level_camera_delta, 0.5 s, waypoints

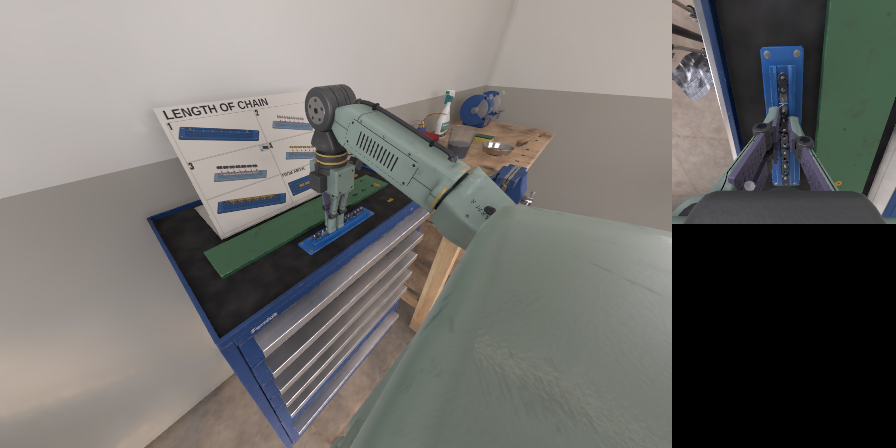R -9 320 431, 0 100 0, -68 0 73, 9. Base. Head -49 37. Camera 354, 0 60 80, 100 0 0

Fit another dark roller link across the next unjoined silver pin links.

R500500500499500501515 B500500500 E500500
